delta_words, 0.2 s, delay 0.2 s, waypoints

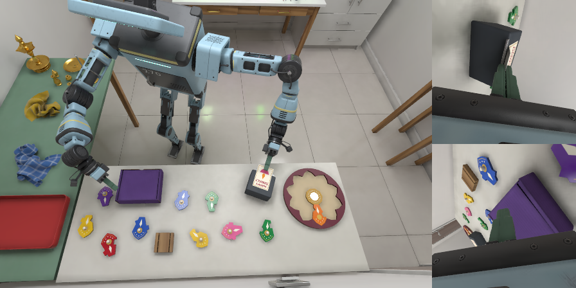R -417 966 303, 56 74 -38, -61 67 41, 0. L 281 1010 422, -33 34 -88, -11 -94 -33, 0. Base. Camera 1096, 3 88 48, 100 -3 0

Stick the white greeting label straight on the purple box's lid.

R right 0 tipaway 0 L right 1 up 34 away 4 tipaway 0 B500500500
